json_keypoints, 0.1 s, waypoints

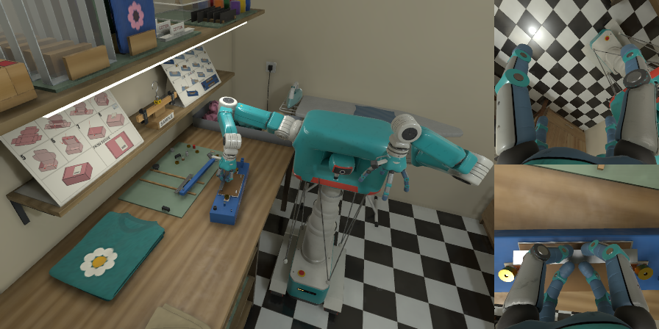R 275 -501 919, 1 -16 -99, -80 59 -11, 15, tips 0 -15 122, 17 0 123, 0 13 119, -13 0 118. L 398 131 1165, 1 0 -100, 0 -100 0, 126, tips 0 73 123, 73 0 123, 0 -73 123, -73 0 123. Base. Camera 1274 -95 1773, -78 -23 -58, -31 95 4
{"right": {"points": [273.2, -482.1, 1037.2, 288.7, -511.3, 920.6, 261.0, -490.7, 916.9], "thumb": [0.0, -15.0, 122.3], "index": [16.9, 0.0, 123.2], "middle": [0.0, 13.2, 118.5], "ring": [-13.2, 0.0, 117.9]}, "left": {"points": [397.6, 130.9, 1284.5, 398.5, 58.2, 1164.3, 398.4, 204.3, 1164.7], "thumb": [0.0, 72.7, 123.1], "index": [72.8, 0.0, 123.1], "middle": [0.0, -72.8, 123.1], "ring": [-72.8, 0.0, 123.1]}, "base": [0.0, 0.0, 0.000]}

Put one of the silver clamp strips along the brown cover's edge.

{"right": {"points": [274.7, -482.8, 1029.4, 284.8, -506.4, 911.8, 268.7, -494.3, 909.7], "thumb": [0.0, 2.2, 111.2], "index": [-8.9, 0.0, 105.8], "middle": [0.0, -6.7, 108.3], "ring": [4.6, 0.0, 108.9]}, "left": {"points": [398.6, 130.5, 1284.3, 398.8, 57.5, 1164.3, 398.8, 203.6, 1164.3]}, "base": [-0.4, 0.0, 0.001]}
